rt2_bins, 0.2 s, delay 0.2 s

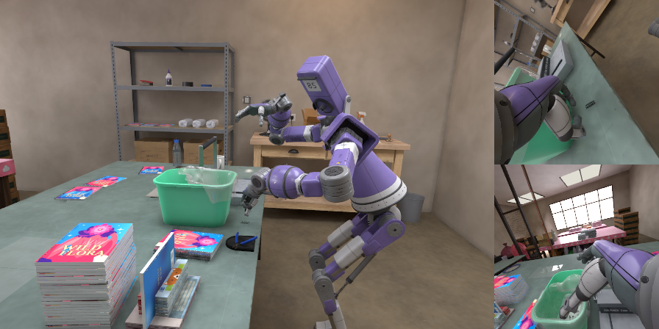R 482 -3 430, 31 73 -61, 95 -19 25, 96, tips 15 -12 123, 21 106 124, 4 106 125, -13 107 122. L 470 222 58, 38 4 -92, -13 99 -1, 13, tips 17 -28 106, 17 -67 108, 6 -44 74, -10 -40 66. Camera 356 1421 548, 9 -97 -22, -100 -10 2

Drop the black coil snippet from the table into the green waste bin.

0 128 128 128 128 128 128 0 128 128 128 128 128 128 128 128 128 128 128 128 129 123 118 128 128 125 221 128 128 128 128 128 128 128 128 128 128 128 128
